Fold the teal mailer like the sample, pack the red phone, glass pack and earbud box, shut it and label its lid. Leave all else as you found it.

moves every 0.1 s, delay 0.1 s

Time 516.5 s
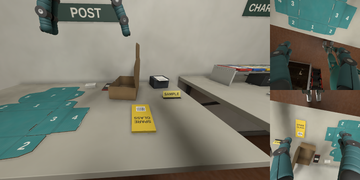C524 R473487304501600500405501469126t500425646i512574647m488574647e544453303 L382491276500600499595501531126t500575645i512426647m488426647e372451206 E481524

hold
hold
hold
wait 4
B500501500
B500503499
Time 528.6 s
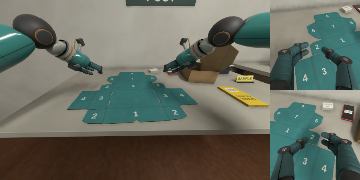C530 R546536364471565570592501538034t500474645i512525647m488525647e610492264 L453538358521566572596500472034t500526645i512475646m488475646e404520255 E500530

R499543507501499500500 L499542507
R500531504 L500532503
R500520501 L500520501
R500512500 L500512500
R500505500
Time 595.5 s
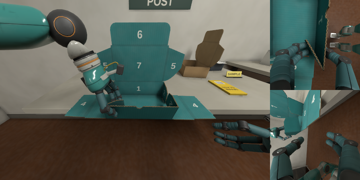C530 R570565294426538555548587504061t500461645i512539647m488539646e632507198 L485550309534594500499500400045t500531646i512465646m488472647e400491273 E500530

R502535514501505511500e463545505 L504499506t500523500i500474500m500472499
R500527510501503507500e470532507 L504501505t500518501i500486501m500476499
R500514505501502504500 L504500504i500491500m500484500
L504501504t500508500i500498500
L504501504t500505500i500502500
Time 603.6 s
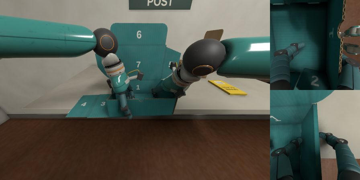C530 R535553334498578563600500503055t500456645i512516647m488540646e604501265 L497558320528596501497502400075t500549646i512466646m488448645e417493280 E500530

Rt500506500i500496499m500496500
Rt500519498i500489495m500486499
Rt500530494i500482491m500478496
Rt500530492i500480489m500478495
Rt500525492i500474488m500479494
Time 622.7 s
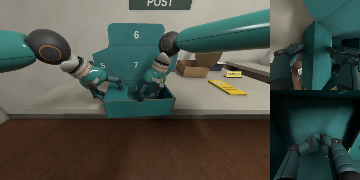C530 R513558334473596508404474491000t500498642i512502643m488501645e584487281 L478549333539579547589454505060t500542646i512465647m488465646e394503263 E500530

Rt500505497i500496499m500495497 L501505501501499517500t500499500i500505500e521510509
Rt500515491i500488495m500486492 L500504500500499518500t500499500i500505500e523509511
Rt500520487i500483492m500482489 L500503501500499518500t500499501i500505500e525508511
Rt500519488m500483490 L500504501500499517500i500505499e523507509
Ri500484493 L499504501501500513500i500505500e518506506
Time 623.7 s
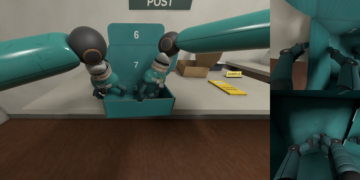C530 R513559334473596508404473491000t500501641i512501643m488499644e584488281 L477552332499585553600498505055t500543646i512479647m488463646e412512268 E500530

Rt500504498i500495500m500495498 L496505499512499502500t500495499i500503499m500504500e500522481
Rt500498500i500500502m500500501 L497504499512500501500t500494499i500503499e500522479
Rt500493503i500504504m500504502 L497504499511500501500t500493499m500505500e500521479
Rt500494502i500504503 L497503500508500501500t500493499i500503499m500504499e501516484
Ri500504503m500504501 L497502500504500501500t500493500m500504500
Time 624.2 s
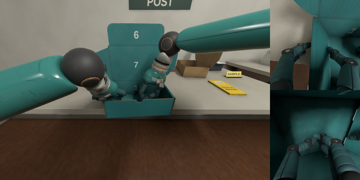C530 R513558334473596508404473491000t500497642i512502643m488501645e584487281 L475554332497573569600499505048t500540645i512483646m488467646e412523259 E500530

Rt500505497i500496499m500495497 L498501501i500503500m500503500
Rt500515491i500488495m500487492 Lt500493500i500504500m500503500
Rt500520487i500484492m500483489 Lt500492499i500505499m500504499
Rt500519488i500484493 Lt500491499i500506499m500505500
Ri500484493m500484491 Lt500490498i500506498m500505499
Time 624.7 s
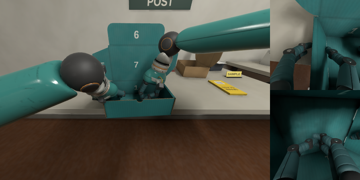C530 R513559334473596508404473491000t500500640i512501642m488499644e584487281 L475554332496571570600500505039t500536645i512486646m488472646e412525257 E500530

Rt500517489 Lt500490498i500507498m500506499
Rt500517489 Lt500490498i500509497m500506499
Ri500484493 Lt500491498i500510497m500506499
Rt500515490i500486494m500486492 Lt500491498i500512496m500505499
Rt500509494i500491497m500491495 L501501502500500500500t500491498i500513496m500505499
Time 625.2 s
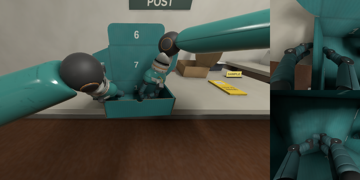C530 R513559334473596508404473491000t500501640i512501642m488499644e584487281 L475554332496571570600500506026t500528644i512489645m488480645e412525257 E500530

Rt500504498i500496500m500496498 Lt500490498i500514495m500505499
Rt500498501i500501502m500501501 Lt500489498i500515495m500505499
Rt500493503i500504504m500504502 Lt500488497i500516494m500505499
Ri500504504 L501501501t500487497i500518493m500504499
Ri500504504 Lt500486496i500520492m500504499
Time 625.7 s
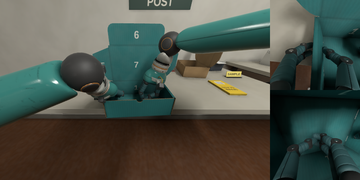C530 R513559334473596508404474491000t500498642i512502643m488501645e584487281 L475554332496571570600500506021t500526644i512489646m488486643e412525257 E500530

Rm500503501 L500501501498500496500t500484496i500521491m500505499e500506494
Rt500495501i500505503 L498501501496501491500t500483495i500523490e499510487
Rm500504501 L497501502495501489500t500483495i500523490m500505499
L497501502495501488500t500482494m500505498
Rt500495502i500505504m500504502 L496501501495501488500t500481493m500505498
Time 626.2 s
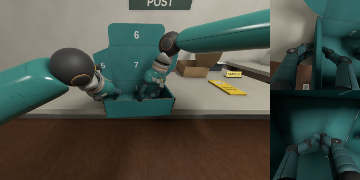C530 R513559334473596508404474491000t500496641i512502643m488501645e584487281 L474554332505575566599487506018t500526645i512492646m488489643e412527253 E500530

Rt500495502 L496501501496501490500t500479492i500521490m500505498
L498501501497501494500t500481493i500518491m500504498
Rt500506497i500497500m500495497 L499501501t500481493i500516492m500503499
Rt500516491i500489495m500486492
Rt500521487i500484492m500481489 Lt500482493i500518492m500505499
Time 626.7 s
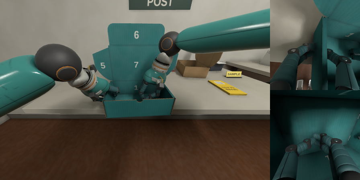C530 R513559334473596508404474491000t500496641i512502643m488502645e584487281 L473554332515577562597476506012t500523645i512496645m488491642e408528250 E500530

Rt500519489
L500501501500500496500
Rt500517490 L499502501500500492500
Rt500517490 L499502500501501490500
Ri500484493m500483490 L500502500501501489500t500483494i500517492m500505498
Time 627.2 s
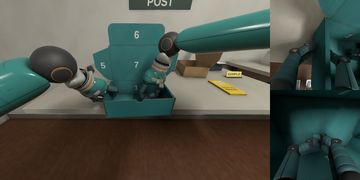C530 R513559334473596508404474491000t500500640i512501642m488500644e584488281 L472554332521575563595469506006t500519644i512499644m488494642e407529248 E500530

Rt500516490i500485494m500484491 L500502500500500489500t500483494i500518492m500506498
Rt500510494i500490497m500489494 L500502500500500489500t500480491i500519490m500508496
Rt500505497i500495499m500494497 L501502501500501492500t500476489i500521488m500510495
Rt500499501i500500502m500499500 Lt500474488i500521488m500512495
Rt500493503i500504504m500503502
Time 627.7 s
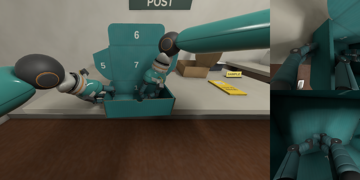C530 R513559334473596508404474491000t500499641i512501643m488501645e584488281 L472555332532570564589454505006t500520645i512500645m488493642e404531242 E500530

hold
Ri500504503
Rt500498501i500502502m500500499 L503502500501500503500e500499504
Rt500509495i500494498m500491495 L503501500502500509500
Rt500518489i500486494m500484491 L503501500502500513500
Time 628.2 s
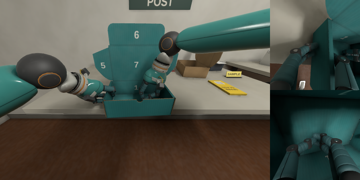C530 R513558334473596508404474491000t500497642i512502643m488502646e584487281 L472554332528571565591459505005t500520645i512500645m488494643e404530243 E500530

Rt500520487i500484492m500482489 L504501501502500516500
Rt500518489i500484493m500482490 L503501501503499517500i500522487m500510495
L503501500503499518500
Rt500517489 L503502500502499517500t500477488i500524485m500509495
Ri500484493 L502501500502500516500e510495513
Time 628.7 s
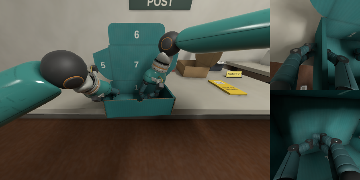C530 R513558334473596508404474491000t500501640i512501642m488500644e584487281 L473554332505572569599488506003t500518644i512499646m488496642e410529249 E500530

Rt500518489m500483490 L501501500502500511500
Rt500514492i500487495m500487492 Lt500478489i500527483m500508496
Rt500508496i500492498m500491496
Rt500502499i500497500m500496498
Rt500496502i500502503m500501501 Lt500480491i500524486m500506497
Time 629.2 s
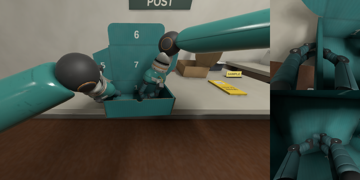C530 R513558334473596508404474491000t500500641i512501643m488500645e584487281 L473554332496571571600499506003t500517644i512498646m488496642e413528253 E500530

R503506499t500493502i500504503m500503501 Lt500484494i500521489m500503499
R502501499i500504503m500503501 Lt500488495i500518490m500499500
R501491498 Lt500491497i500517491m500498501
R500477498 Lt500492498i500516492m500498501
R499462500500501501500t500496502e507477502 Lt500493498i500515492m500498501
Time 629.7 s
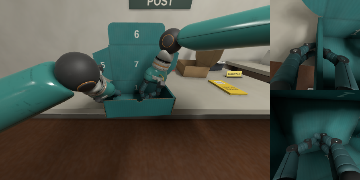C530 R514555333474596508404474491000t500496642i512504645m488502646e585486281 L473554332496571571600499506005t500518644i512497647m488494643e413528252 E500530

R499457499499503502500m500502501 Lt500494498
R498464500495510505500 Lt500494498i500516491m500498500
R495477500490519510500t500499500i500499500m500500499 L500502500t500492498i500517491m500501500
R493488500486525514500t500504498i500495498m500496498 Lt500492498m500501500
R492493499484529516500t500508496i500493497m500493497 Li500516492m500501500
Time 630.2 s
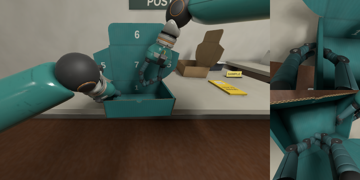C530 R512537333465593506408464514000t500493643i512505646m488504646e589478281 L473554332496571571600499506006t500519645i512498646m488493643e413528252 E500530

R492494499483531517500t500508497i500493497
R492494499484531517500t500502500i500498500m500498500e514511492 Lt500493498
R492495500484531517500t500498502i500501501m500501501e515510490
R491495499483531518500t500498501 Lm500499501
R488496500483529519500
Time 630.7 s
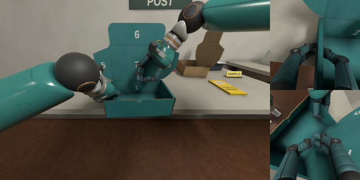C530 R507533333439579507448453571000t500494644i512504646m488503647e595484277 L473554332496571571600499506006t500519645i512498647m488494643e413528252 E500530

R482498501483527520500
R472501503482525522500
R463504505482522525500t500501500
R458506506482520527500i500499499m500499499
R457506506482519527500e477536493
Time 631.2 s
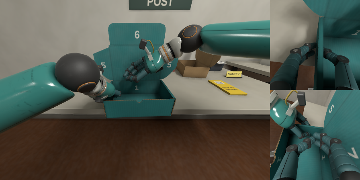C530 R492532335417553519505473596000t500494644i512504646m488503647e595496272 L473554332496571571600499506007t500519645i512498647m488493644e413528252 E500530

R464505505485517523500
R472505503489513518500i500499500
R484502502494508510500
R494501501498503504500m500498500
hold
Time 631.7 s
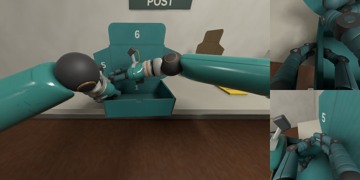C530 R476533337409529531532500595000t500494644i512504646m488503646e585511269 L473554332496571571600499506007t500519645i512498647m488493644e413528252 E500530

hold
R499503501500501500500m500498499
R499505502500502500500
R499508501500502500500
R500510501
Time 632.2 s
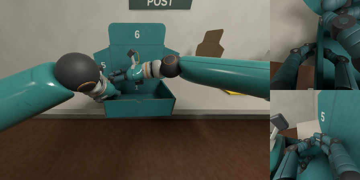C530 R476534338410529532534500594000t500494644i512504646m488503647e584511269 L473554332496571571600499506007t500519645i512498647m488493644e413528252 E500530

R500511500
R500510500
R500511500
R501513499
R501514499
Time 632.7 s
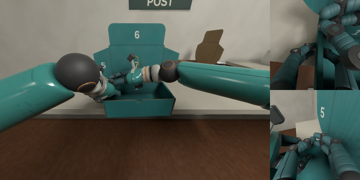C530 R476537339410527533534499594000t500494644i512504646m488502646e582515267 L473554332496571571600499506007t500519645i512498647m488493644e413528253 E500530

hold
hold
R501516498
R501518498
R501521498
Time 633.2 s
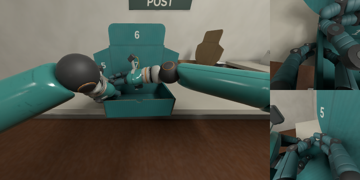C530 R476537339410526534535499594000t500494644i512504646m488501645e582516267 L473554332496571571600499506007t500520645i512498647m488493644e413528253 E500530

R501523498
R501523498
Rm500501501
hold
hold
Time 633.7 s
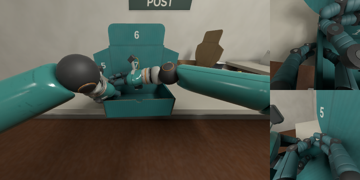C530 R476537339409525534535499594000t500493644i512504646m488501645e581517266 L472554332496571571600499506007t500520645i512498647m488493644e413528253 E500530

R501516498 Lt500486495i500521488m500506497
R501508498 Lt500476489i500528482m500513493
R502497498498499496500 Lt500475488i500529481m500513493
R505487498498499496500e513478510 Lt500474488i500529480
R518482496498498493500e524468511 Li500529480m500509496
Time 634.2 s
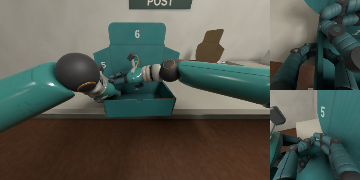C530 R477536338410529533534500594000t500494644i512504646m488503646e583514267 L473554332496571571600499506003t500519645i512499646m488497642e413528252 E500530

R534484493497496488500e533462507 L500500501
R546492489495495484500e536462502 L500501505
R551494488495495483500e535463498 L500501509499501501500
R552497488494495483500m500498500 L500501515499502501500
R550496490494498484500 L500501521500502500500
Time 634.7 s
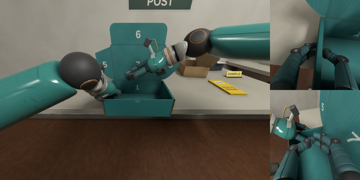C530 R498530333418553524527499596000t500494644i512504646m488503646e601495270 L473554335496571570600500505003t500518645i512499646m488497643e414528254 E500530

R543494495495508488500 L500500523500502500500
R536494500496517493500 L500501523500502500500t500480492i500526483m500507496e503491511
R532493503496523496500 L500501519500502500500t500484494i500524485m500505497
R531493504496525496500 L500502514
R530493504496526497500m500499499 L500501508m500506497
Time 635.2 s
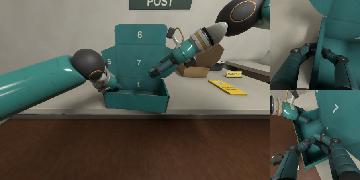C530 R520527332436568537551501586000t500494644i512504646m488502647e615479264 L473554346499571570600500502004t500518645i512499646m488495643e416524259 E500530

R530493505497526497500
R530493506497527497500
R529493506497526497500
R525494505498523498500 L500502499
R520495504498518499500e501495500
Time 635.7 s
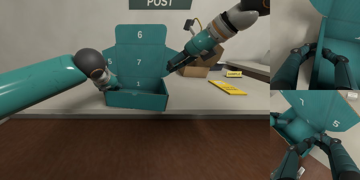C530 R537522335464573558585500553000t500494644i512504646m488502646e620474259 L473554348499571570600500501004t500519645i512499646m488495643e416523260 E500530

R512498502499510499500
hold
Lt500480492i500526483m500508496
Lt500478490i500528481m500510495
Lt500475488i500530479m500512494
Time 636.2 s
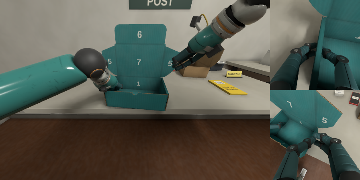C530 R542521336472574562591500542000t500494644i512504646m488502646e621473259 L473554347499571570600500502004t500519645i512499646m488495643e416523260 E500530

Lt500478490i500528481m500510495
R499502500 Lt500484494i500524485m500505498
L500502499i500524484
R500502500 Lt500482493i500525483m500506497
Lt500479492i500527482m500509496
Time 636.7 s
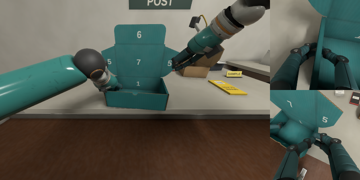C530 R541521336472574561591500542000t500494644i512504646m488502646e621473259 L473554347499571570600500502004t500519645i512499646m488496643e416523260 E500530

Lt500476490i500529480m500511495
Lt500475489i500530479m500512494
Lt500487495i500516491m500506497
Lt500501500i500501500m500499500
Lt500502500i500499500m500498500
Lt500503500i500497500m500497500
Lt500503500i500497499m500496500
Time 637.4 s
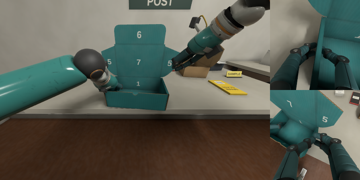C530 R541521336472574561591500542000t500494644i512504646m488502646e621473259 L473554347499571570600500502008t500521645i512497647m488494643e416523260 E500530

Lt500508500i500488499m500490501
Lt500512500i500478500m500485503
Lt500508500m500485503
Lt500501500
Lt500496500m500494501
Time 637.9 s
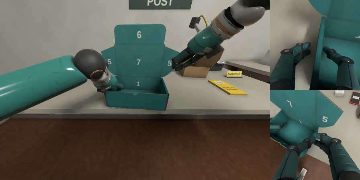C530 R541521336472574561591500542000t500494644i512504646m488502646e621473259 L473554347499571570600500502036t500532646i512478647m488479646e416523260 E500530

Lt500495500i500498500
hold
L500494500m500499500
L500483499
L500470499m500499500e496489508
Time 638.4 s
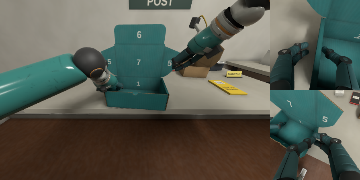C530 R541521336472574561591500542000t500494644i512504646m488502646e621473259 L473552347499571570600500502034t500527646i512474647m488475646e416523260 E500530

L500460498e496485512
L498457496499504500500e491484510
L495463491498512500500e480484505
L490467488498518501500
L488473486497523501500
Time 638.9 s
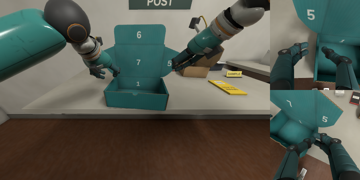C530 R541522336472574561591500542000t500494644i512504646m488502646e621473259 L472532344507572569599500490035t500527646i512474647m488475647e411516264 E500530

L489478487497523500500
L490482489498520500500
L494488492498514500500
L498495496499507500500
hold
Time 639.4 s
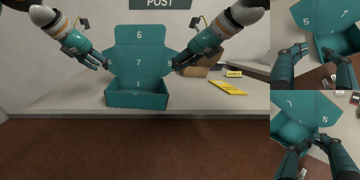C530 R541521336472574561591500542000t500494644i512504646m488502646e621473259 L467522338529574560590500457035t500527646i512474647m488475647e397508261 E500530

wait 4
L499500501
hold
hold
L500499500
hold
